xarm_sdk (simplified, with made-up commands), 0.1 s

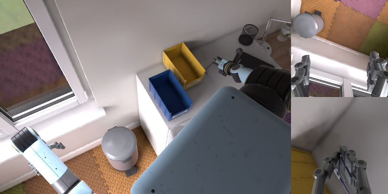R 323 -683 66, 69 -42 -59, -72 -46 -52, 2. L 502 241 171, 0 0 -100, 0 100 0, 104. Camera 33 167 1171, 33 -34 -88, -74 -68 -2
right.set_servo_cartesian([323.1, -682.5, 66.1, -138.5, -38.4, -86.1])
right.set_gripper_position(19)
left.set_servo_cartesian([501.5, 241.2, 170.9, 180.0, 0.0, 180.0])
left.set_gripper_position(850)

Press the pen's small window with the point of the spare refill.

right.set_servo_cartesian([321.2, -687.3, 72.6, -138.5, -38.5, -86.0])
right.set_gripper_position(1)
left.set_servo_cartesian([501.4, 241.2, 170.9, 180.0, 0.0, 180.0])
